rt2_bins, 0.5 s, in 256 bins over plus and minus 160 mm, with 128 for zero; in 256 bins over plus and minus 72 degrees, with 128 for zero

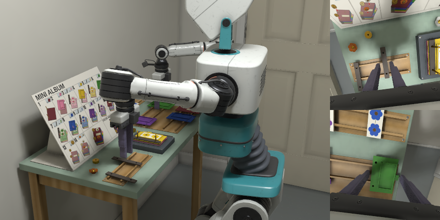R 453 -432 10, 0 -1 -100, -8 -100 1, 100. L 379 169 39, 0 0 -100, -12 -99 0, 30. Base. Camera -188 1409 728, 30 -88 -36, -95 -32 0

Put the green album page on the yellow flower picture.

0 128 128 130 128 128 128 89 128 128 128 128 128 128 195 128 128 128
